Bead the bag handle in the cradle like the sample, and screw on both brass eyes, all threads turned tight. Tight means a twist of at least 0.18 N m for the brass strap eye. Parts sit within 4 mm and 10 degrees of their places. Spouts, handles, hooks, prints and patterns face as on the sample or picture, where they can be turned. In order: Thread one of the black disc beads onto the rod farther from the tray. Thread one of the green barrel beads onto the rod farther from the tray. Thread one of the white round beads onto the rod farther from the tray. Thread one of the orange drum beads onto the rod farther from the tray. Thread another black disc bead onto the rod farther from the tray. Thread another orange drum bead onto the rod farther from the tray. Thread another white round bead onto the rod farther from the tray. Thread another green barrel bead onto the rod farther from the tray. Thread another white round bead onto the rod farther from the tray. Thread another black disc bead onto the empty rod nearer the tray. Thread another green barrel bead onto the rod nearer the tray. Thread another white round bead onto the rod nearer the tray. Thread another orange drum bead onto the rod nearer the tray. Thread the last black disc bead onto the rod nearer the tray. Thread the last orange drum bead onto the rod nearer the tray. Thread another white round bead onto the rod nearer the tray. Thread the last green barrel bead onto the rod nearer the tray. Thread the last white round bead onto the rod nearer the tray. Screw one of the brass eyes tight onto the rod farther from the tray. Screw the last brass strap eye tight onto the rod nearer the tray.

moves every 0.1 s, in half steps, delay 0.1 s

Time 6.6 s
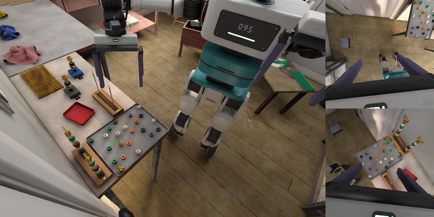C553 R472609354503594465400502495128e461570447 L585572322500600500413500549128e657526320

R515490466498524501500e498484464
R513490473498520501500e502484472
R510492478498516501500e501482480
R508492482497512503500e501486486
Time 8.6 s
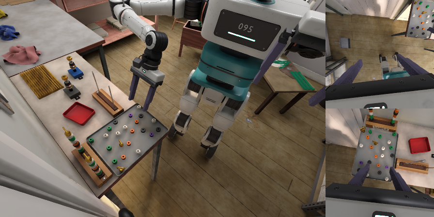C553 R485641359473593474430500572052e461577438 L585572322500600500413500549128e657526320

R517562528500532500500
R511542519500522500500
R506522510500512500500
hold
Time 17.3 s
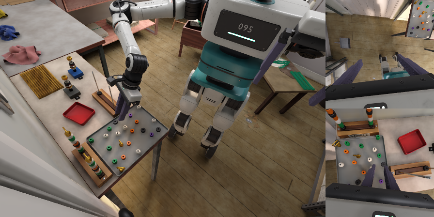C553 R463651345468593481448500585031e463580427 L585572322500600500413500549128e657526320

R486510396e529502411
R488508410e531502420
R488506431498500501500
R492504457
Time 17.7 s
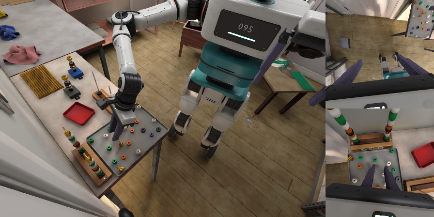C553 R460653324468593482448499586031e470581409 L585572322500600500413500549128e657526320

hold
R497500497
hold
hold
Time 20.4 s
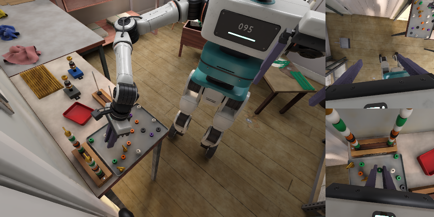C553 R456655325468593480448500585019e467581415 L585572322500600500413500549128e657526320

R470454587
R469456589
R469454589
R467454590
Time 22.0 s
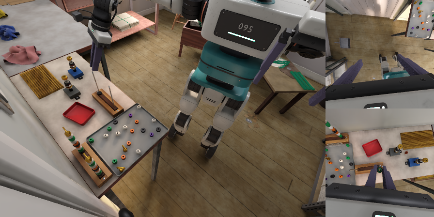C553 R433620392468593481448500585019e469567478 L585572322500600500413500549128e657526320

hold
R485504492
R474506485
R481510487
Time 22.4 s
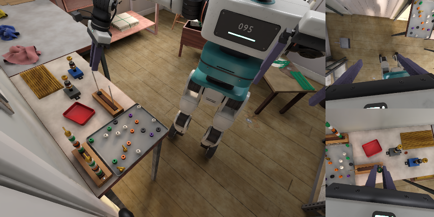C553 R431620391468593481448500586019e468568476 L585572322500600500413500549128e657526320

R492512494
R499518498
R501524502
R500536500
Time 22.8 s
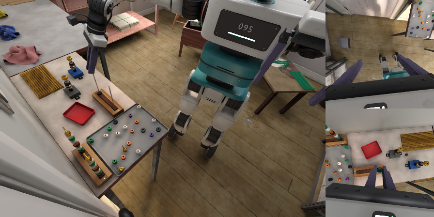C553 R429624390468593481448500586019e468568476 L585572322500600500413500549128e657526320

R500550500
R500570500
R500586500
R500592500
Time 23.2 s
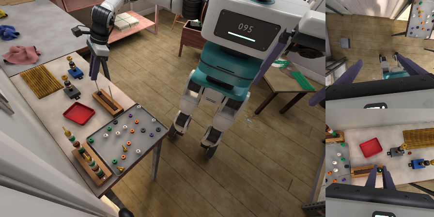C553 R429637390468593481448500586019e467569476 L585572322500600500413500549128e657526320

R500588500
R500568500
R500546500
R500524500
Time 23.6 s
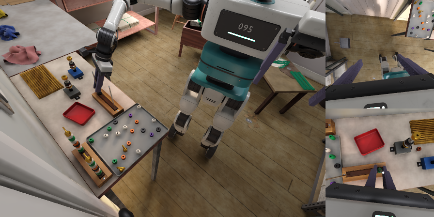C553 R429654390468593481448500586019e467571473 L585572322500600500413500549128e657526320

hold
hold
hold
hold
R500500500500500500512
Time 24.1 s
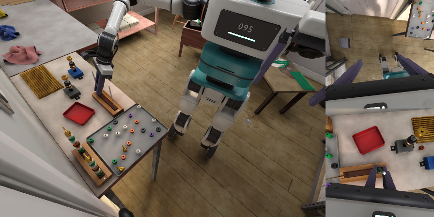C553 R429656390468593481448500586019e466572473 L585572322500600500413500549128e657526320

hold
hold
hold
hold
hold
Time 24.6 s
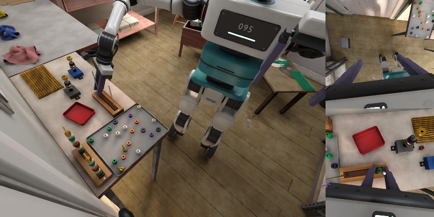C553 R429656390468593481448500586031e466572473 L585572322500600500413500549128e657526320

R504496502
R520482511
R537464515
R540438500
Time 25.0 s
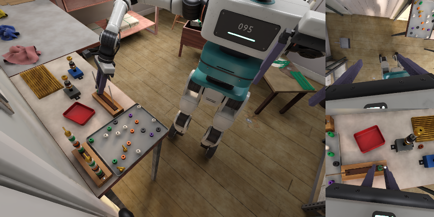C553 R434652392468593481448500586031e468570476 L585572322500600500413500549128e657526320

R536418477
R525410459
R518410447
R516416436e479494439 Le500500500
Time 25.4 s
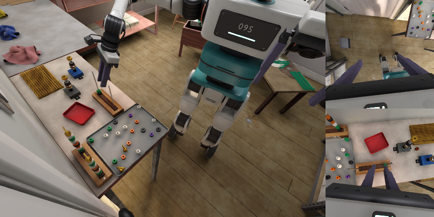C553 R440633384468593481448500586031e466570472 L585572322500600500413500549128e657526320

R518430426
R521464415
R526508408
R523544411
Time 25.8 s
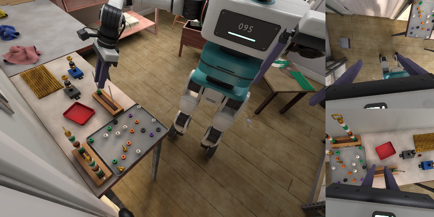C553 R444624366468593481448500586031e461569453 L585572322500600500413500549128e657526320

R521566418
R521574423
R521576426
R519576428
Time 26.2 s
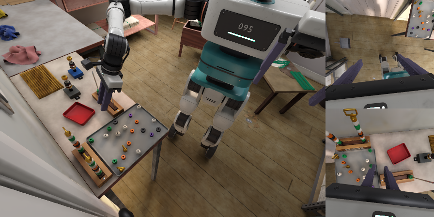C553 R449640348468593482448499586031e461575435 L585572322500600500413500549128e657526320

R518574429
R514560443
R510542460
R506522479
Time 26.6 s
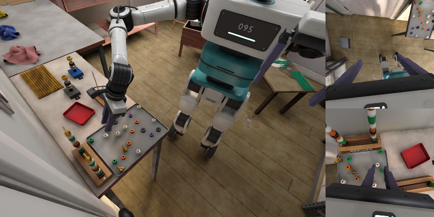C553 R452653335468593481448499586031e465581422 L585572322500600500413500549128e657526320

hold
hold
hold
R495516497e500496497
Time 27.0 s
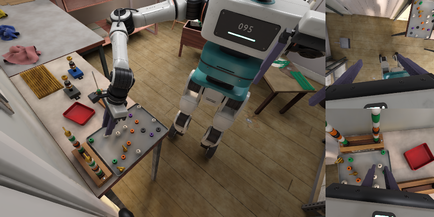C553 R452654334468593481448500586031e465582421 L585572322500600500413500549128e657526320

R489532494e503506495
R485536492e505512493
R486536493e506516492
R489532494e506514492
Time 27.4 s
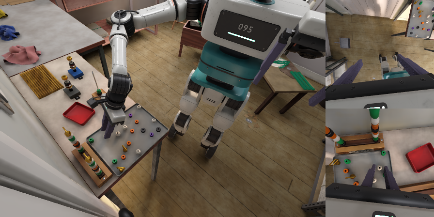C553 R450661333468593481448500586031e466584419 L585572322500600500413500549128e657526320

R492526494
hold
R500504500
R500500500
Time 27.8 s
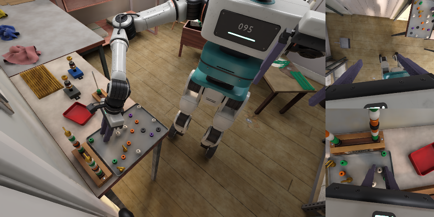C553 R449665332468593481448500586031e467585418 L585572322500600500413500549128e657526320

R500500500498500501485
hold
R500500500500500500500
hold
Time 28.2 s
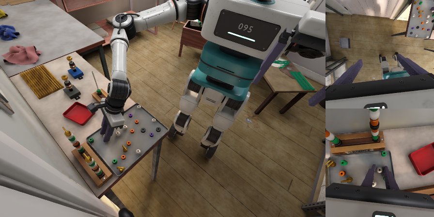C553 R449665332468593480448500586020e467585419 L585572322500600500413500549128e657526320

hold
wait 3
R508476506
R513450515
R511430533
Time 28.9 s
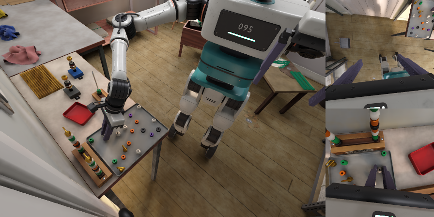C553 R450661333468592480448500586020e465583421 L585572322500600500413500549128e657526320

R504424553
R491430569
R479440579
R473448585
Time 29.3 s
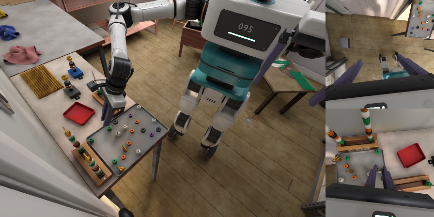C553 R449645345467592480448500585020e461576436 L585572322500600500413500549128e657526320

R470452587
R469454589
R467454587
R467454587
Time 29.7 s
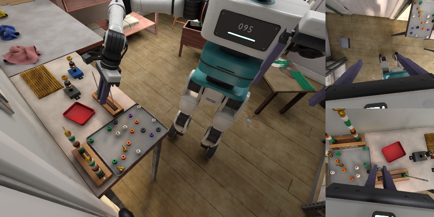C553 R443634365468592480448500585020e462572456 L585572322500600500413500549128e657526320

R469454586
R467454584
R469456580
R477466565
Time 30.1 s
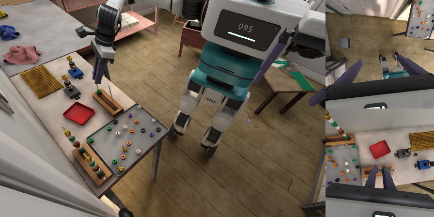C553 R436624384468593480448500585020e467568474 L585572322500600500413500549128e657526320

R484476546
R490488522
hold
hold
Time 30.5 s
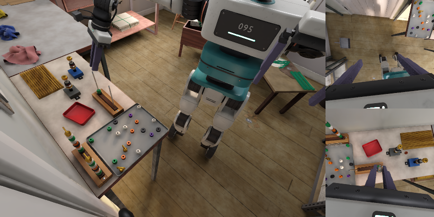C553 R433620392468593480448500585020e469567479 L585572322500600500413500549128e657526320

hold
R489504494
R478506487
R482510489
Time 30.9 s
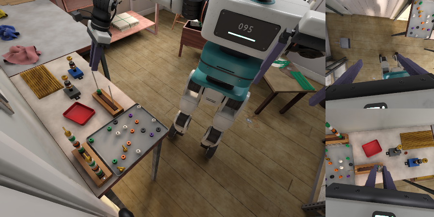C553 R431620391468593481448500586020e468568477 L585572322500600500413500549128e657526320

R492512494
R499516498
R500522500
R500532500
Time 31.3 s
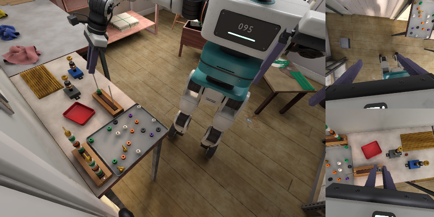C553 R430623390468593481448500586020e468568476 L585572322500600500413500549128e657526320

R501544502
R501560502
R500574500
R500580500
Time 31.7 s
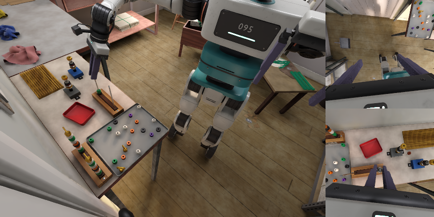C553 R430635390468593481448500586020e468569476 L585572322500600500413500549128e657526320

R500574500
R500556500
R500538500
R500520500
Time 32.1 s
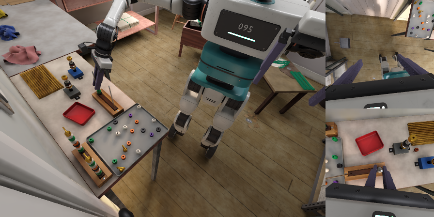C553 R429649390468593481448500586020e467570475 L585572322500600500413500549128e657526320

hold
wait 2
R500498500500500500511
hold
R500500500
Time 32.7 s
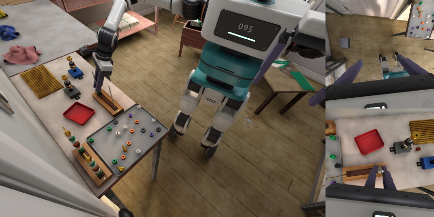C553 R430651390468593480448500586020e467571475 L585572322500600500413500549128e657526320

hold
hold
hold
R512494505
R532482515
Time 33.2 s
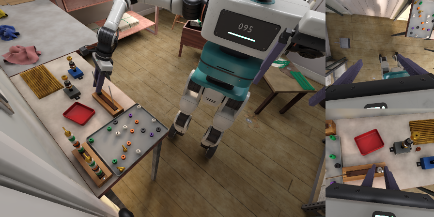C553 R430651390468593480448500586031e467570475 L585572322500600500413500549128e657526320

R555478505
R576486481
R585498458
R582508442e474516440
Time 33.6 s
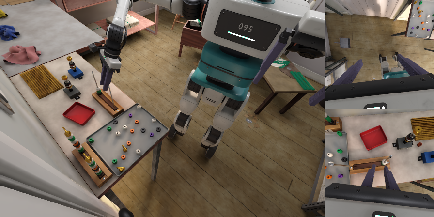C553 R443647389468592480448500586031e467571474 L585572323500600500413500549128e657526320

R581512435e474516425
R578512432
R581514435
R581514435
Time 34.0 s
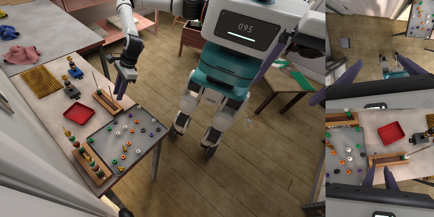C553 R461650374468593481448500586031e462575456 L585572322500600500413500549128e657526320

R578514434
R578512434e503520400
R569510442
R551508458
